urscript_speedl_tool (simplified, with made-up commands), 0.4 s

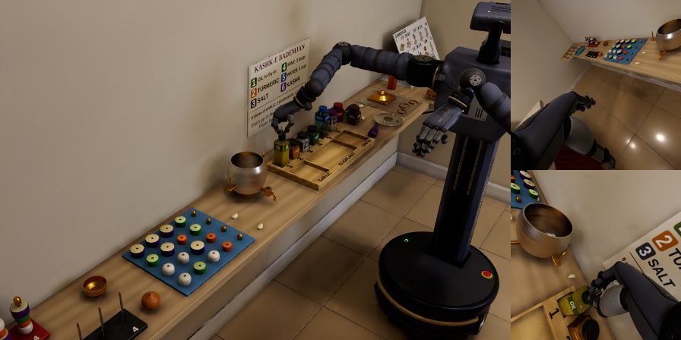R 119 1021 1897, -2 100 6, -100 -2 9, 0, tips 18 42 122, 23 55 124, 6 55 123, -10 41 58, -22 41 52. L 544 824 1459, 0 100 0, 86 0 51, 96, tips 15 12 123, 21 -106 124, 4 -106 125, -13 -107 122, -28 -104 102. Base. Camera 1192, 1 53 85, 100 -1 0

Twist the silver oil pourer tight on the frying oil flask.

right: speedl(in_tool([0.000, -0.002, 0.023, 0.00, 0.00, 0.00]), a=5)
right: rq_move(255)
right: set_thumb([0.000, -0.007, 0.003])
right: set_index([0.001, 0.006, 0.001])
right: set_middle([-0.001, 0.004, 0.003])
right: set_ring([0.000, 0.000, 0.000])
right: set_little([-0.001, 0.002, -0.002])
left: speedl(in_tool([0.000, 0.000, 0.000, 0.00, 0.00, 0.00]), a=5)
left: rq_move(0)
left: set_thumb([0.000, 0.000, 0.000])
left: set_index([0.000, 0.000, 0.000])
left: set_middle([0.000, 0.000, 0.000])
left: set_ring([0.000, 0.000, 0.000])
left: set_little([0.000, 0.000, 0.000])
set_base([0.000, 0.000, 0.000])
